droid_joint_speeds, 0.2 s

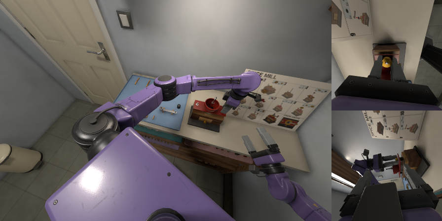R joints 103 71 39 124 96 -41 -93, 490 -147 179, 67 74 0, 0 0 -100, 94. L joints 77 7 106 64 -68 -119 -166, 577 5 135, 0 0 -100, -98 -19 0, 26. Torso joints 810. Base. Head 40 58. Camera 103 44 661, 41 34 -85, 64 -77 0

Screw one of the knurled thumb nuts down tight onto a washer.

[0.00, 0.00, 0.00, 0.00, 0.00, 0.00, 0.00, 0.00, 0.00, 0.00, 0.00, 0.00, 0.00, 0.00, 0.00, 1.00, 0.000, 0.000, 0.000, 0.00, 0.00, 0.00]
